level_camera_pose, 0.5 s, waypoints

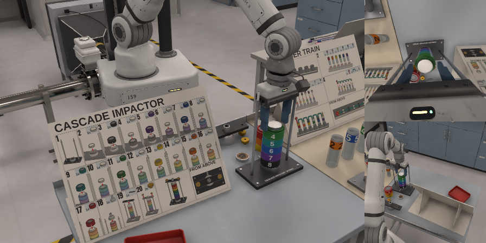R 240 515 862, 1 100 -1, -87 0 -50, 64. Base. Camera 683, -2 51 86, 100 3 0
R560629465501600499413500450064 B500500500

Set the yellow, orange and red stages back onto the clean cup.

R560626466501600499413500450073
